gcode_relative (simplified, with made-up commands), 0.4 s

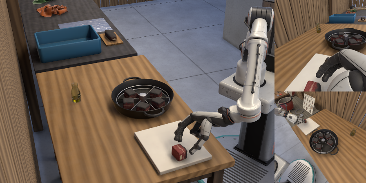R 722 114 82, 62 -16 -77, -24 -97 1, 70, tips 21 21 177, 34 112 178, 9 112 178, -14 57 94, -30 56 85. Camera 1654 835 1042, -58 -63 -52, -72 69 -2

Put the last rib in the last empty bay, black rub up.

G91 G1 X11.1 Y-4.6 Z-21.6 A0.0 B0.0 C0.0 S72.8
